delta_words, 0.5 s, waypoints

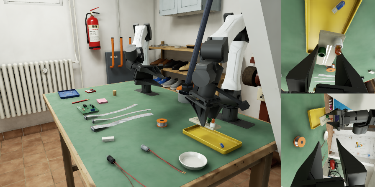R 88 205 907, 55 34 -76, 29 -93 -20, 36. L 228 307 685, -18 97 18, -83 -6 -56, 43. Camera 372, -1 27 96, 100 3 0

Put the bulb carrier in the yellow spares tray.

R right 0 tipaway 0 L right 6 down 18 near 1 tipright 1 close 10
